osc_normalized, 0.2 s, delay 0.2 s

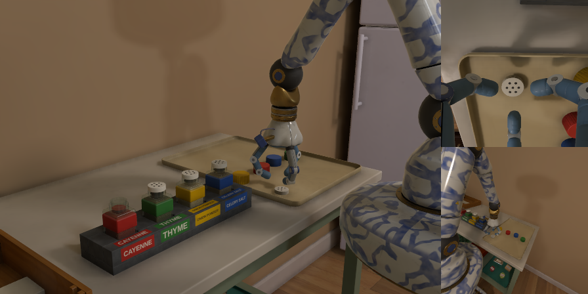R 406 47 39, 1 0 -100, 88 -47 1, 44, tips 0 -30 133, 26 15 133, -26 15 133. Base. Camera -204 930 444, 64 -71 -29, -74 -67 0

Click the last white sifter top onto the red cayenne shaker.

[-0.001, -0.003, 0.000, 0.000, 0.000, 0.000, 0.38, 0.000, 0.000, 0.000, 0.000, 0.000, 0.000, 0.000, 0.000, 0.000, 0.000, 0.000, 0.000]
